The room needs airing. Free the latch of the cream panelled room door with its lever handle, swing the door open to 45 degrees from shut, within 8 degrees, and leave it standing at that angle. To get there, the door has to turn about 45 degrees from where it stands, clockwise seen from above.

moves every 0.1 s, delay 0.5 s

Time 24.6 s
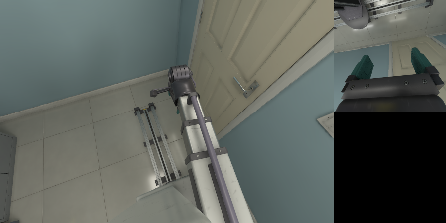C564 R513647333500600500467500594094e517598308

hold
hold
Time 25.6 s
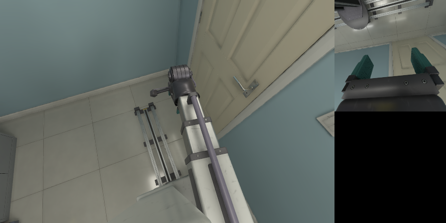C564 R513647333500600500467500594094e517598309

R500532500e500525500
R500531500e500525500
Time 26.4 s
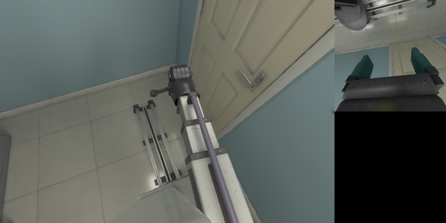C564 R513647333500600500467500594094e517597309

R500532500e500525500
R500532500e500525500
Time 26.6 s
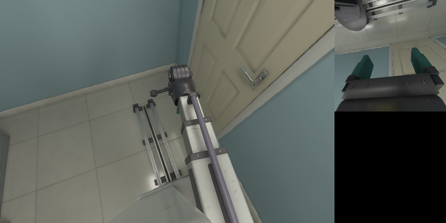C564 R513647333500600500467500594094e517598309

R500533500e500525500
R500533500e500525500
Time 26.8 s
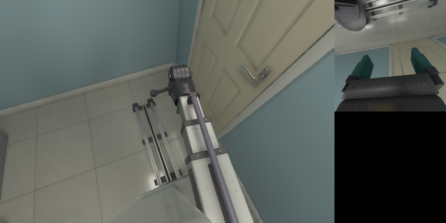C564 R513647333500600500467500594094e517597308

R500531500e500525500
R500531500e500525500
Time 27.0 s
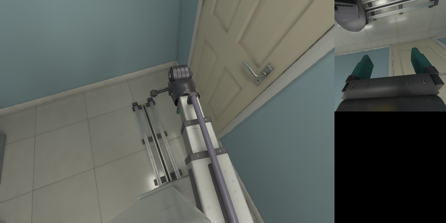C564 R513647333500600500467500594094e517597309

R500531500e500525500
R500533500e500525500
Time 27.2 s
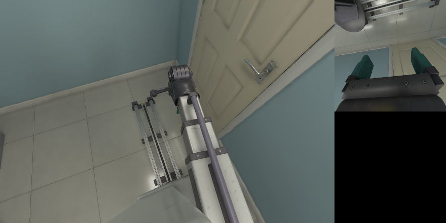C564 R513647333500600500467500594094e517597309

R500532500e500525500
R500531500e500525500
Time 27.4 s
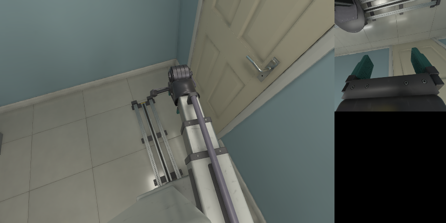C564 R513647333500600500467500594094e517597309

R500532500e500525500
R500532500e500525500
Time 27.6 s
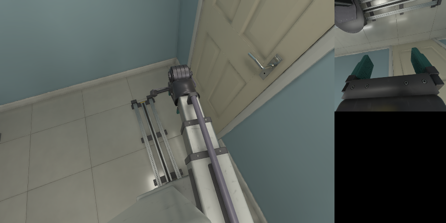C564 R513647333500600500467500594094e517597308

R500532500e500525500
R500531500e500525500
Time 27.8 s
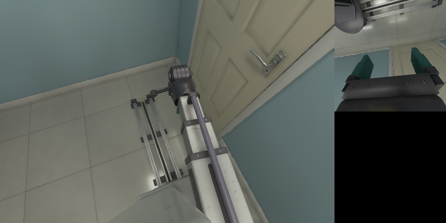C564 R513647333500600500467500594094e517597308

R500532500e500525500
R500531500e500525500
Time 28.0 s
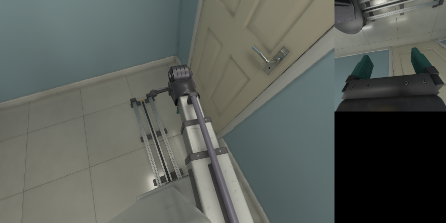C564 R513647333500600500467500594094e517597308

R500531500e500525500
R500529500e500525500
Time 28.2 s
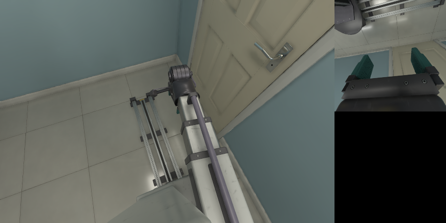C564 R513647333500600500467500594094e517598308

R500526500e500525500
R500522500e500522500
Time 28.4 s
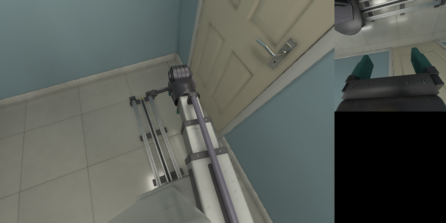C564 R513647333500600500467500594094e517597308

R500516500e500516500
R500509500e500509500
